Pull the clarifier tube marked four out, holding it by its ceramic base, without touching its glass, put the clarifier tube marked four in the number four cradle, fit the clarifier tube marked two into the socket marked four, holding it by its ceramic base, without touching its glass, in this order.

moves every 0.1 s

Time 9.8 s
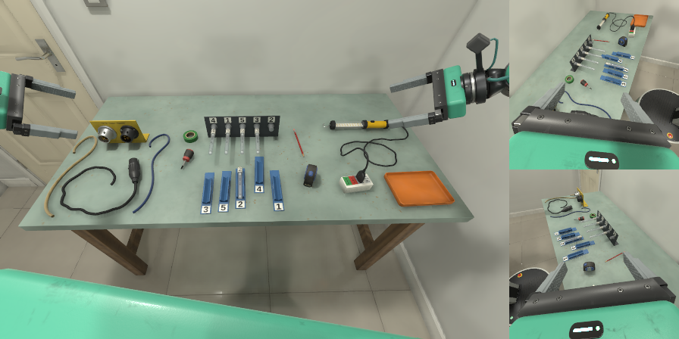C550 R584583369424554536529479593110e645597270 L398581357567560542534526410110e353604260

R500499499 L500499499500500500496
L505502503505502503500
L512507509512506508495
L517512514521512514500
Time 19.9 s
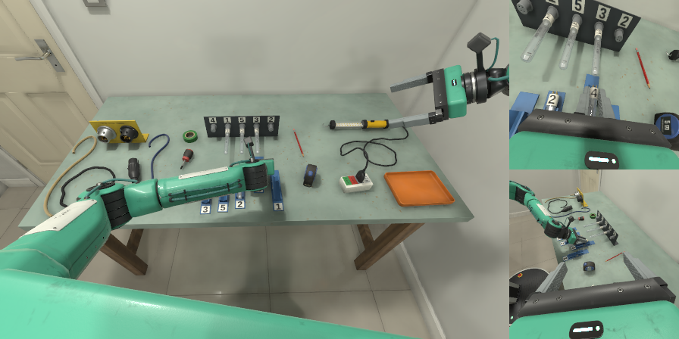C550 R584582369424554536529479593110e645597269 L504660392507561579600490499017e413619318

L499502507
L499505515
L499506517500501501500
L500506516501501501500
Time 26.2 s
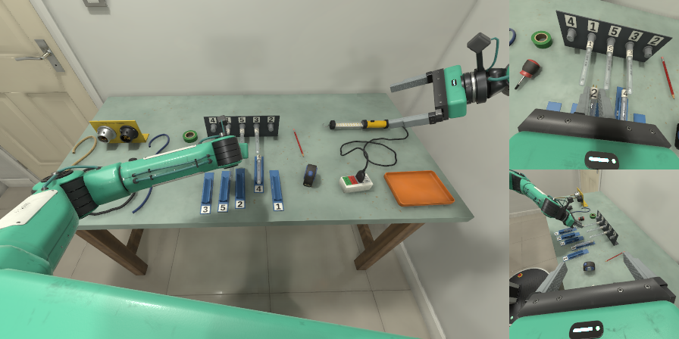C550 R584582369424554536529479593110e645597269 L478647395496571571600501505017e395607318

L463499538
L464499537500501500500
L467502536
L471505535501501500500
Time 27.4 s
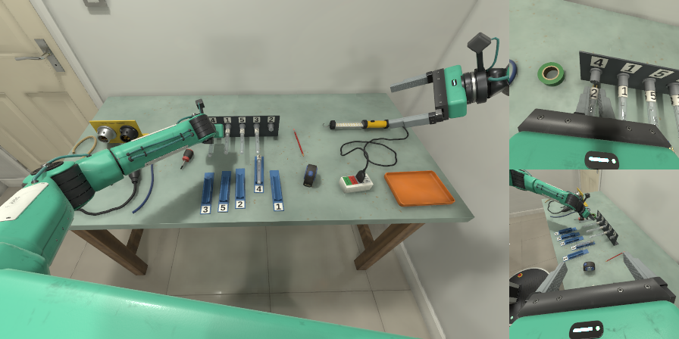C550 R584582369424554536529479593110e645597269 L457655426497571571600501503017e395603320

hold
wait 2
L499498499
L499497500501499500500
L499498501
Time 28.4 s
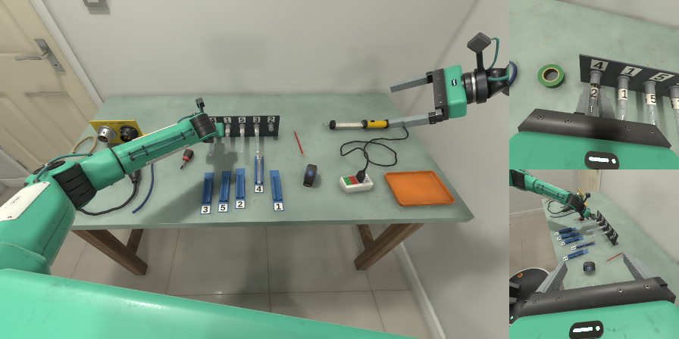C550 R584582369424554536529479593110e645597269 L457655427496570571600501504017e395603320

L499499502
L500499504501500500500
L500499505
L500499506
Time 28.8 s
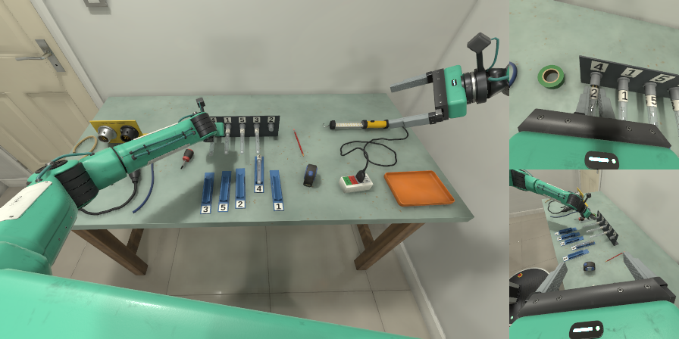C550 R584582369424554536529479593110e645597270 L457655428496570571600502504017e396603321

L500499507
L500499507
hold
L500499504
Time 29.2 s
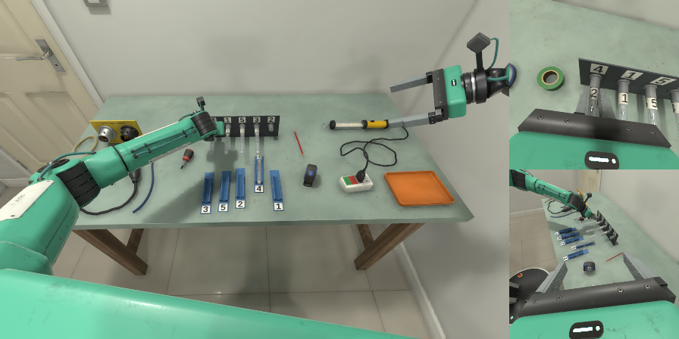C550 R584582369424554536529479593110e645597270 L456655429496570571600502505017e397603322

hold
hold
L500499500
L500499497
hold
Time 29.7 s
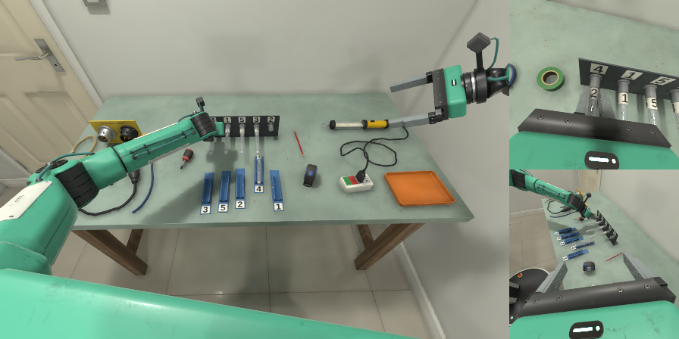C550 R584583369424554536529479593110e645597269 L456655428496570572600501504017e397603321

hold
hold
hold
L501499498
L500499499499500500519
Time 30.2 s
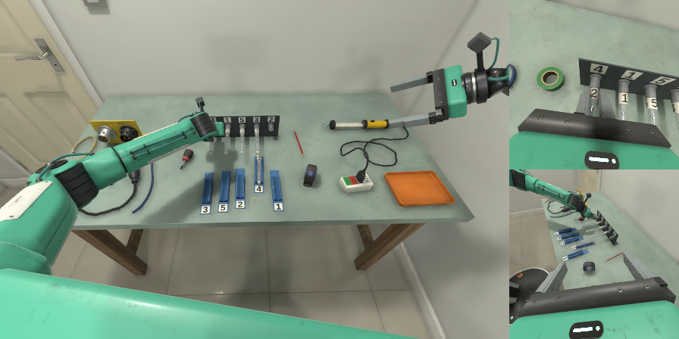C550 R584582369424554536529479593110e645597269 L456655429496570572600501504017e397603321

hold
hold
hold
L499497499500500500503
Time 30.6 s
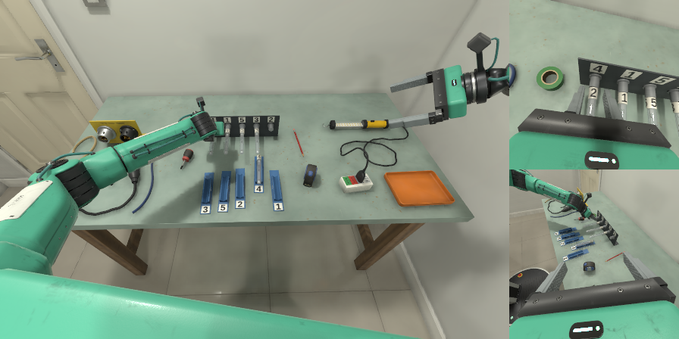C550 R584582369424554536529479593110e645597269 L456655429496570571600502504036e397603321

L499489495
L500479490500500500507
L500469485
L500463480500500499510
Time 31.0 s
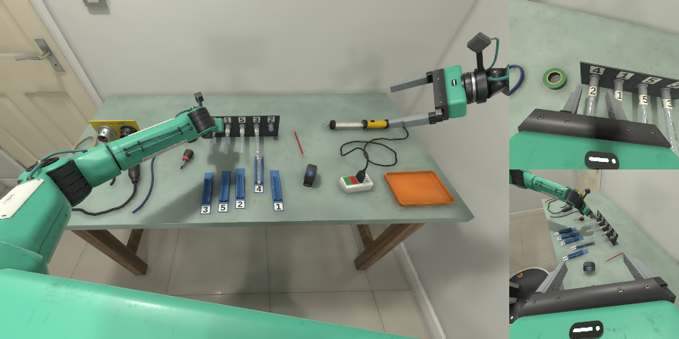C550 R584582369424554536529479593110e645597269 L457647425496570571600502504046e393600320

L499459475
L499458474500500500504
L500466478
L500477484
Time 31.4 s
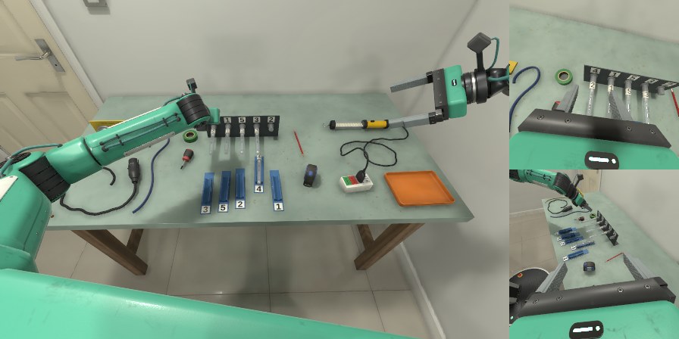C550 R584582369424554536529479593110e645597269 L457630415496570571600501504060e385594319

L500488492500500500500
hold
L500499499
hold
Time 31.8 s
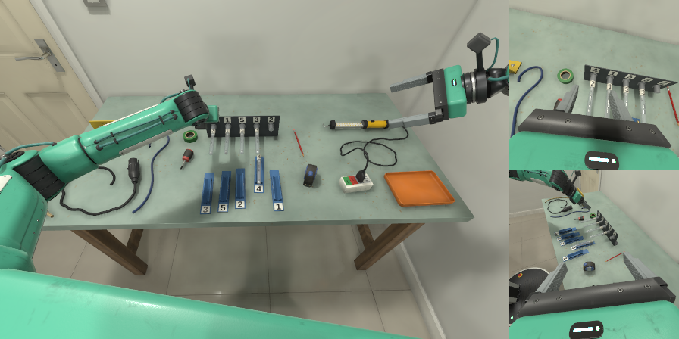C550 R584582369424554536529479593110e645597269 L457627413496570571600501504060e384593318

hold
hold
hold
hold
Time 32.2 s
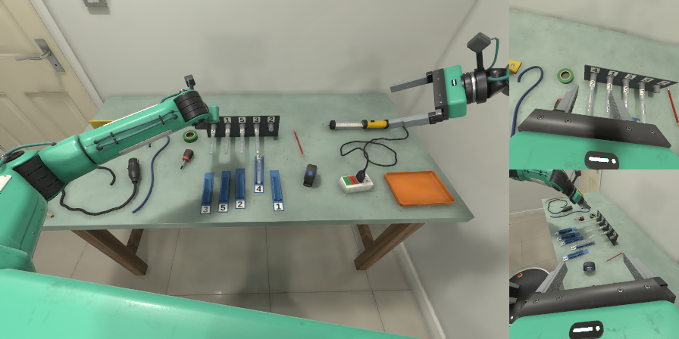C550 R584582369424554536529479593110e645597269 L457627413496570571600501504060e384593318

hold
hold
hold
hold
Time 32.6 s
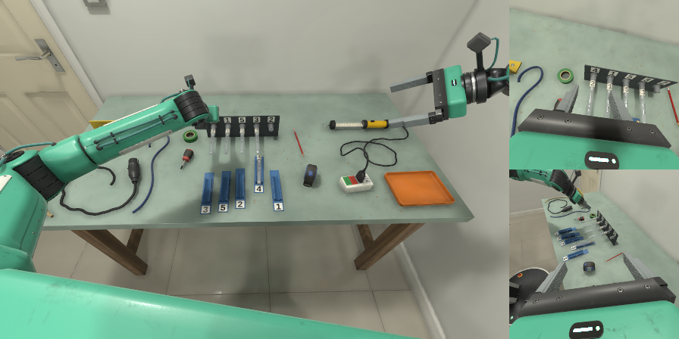C550 R584582369424554536529479593110e645597269 L457627413496570571600501504060e384593318

done
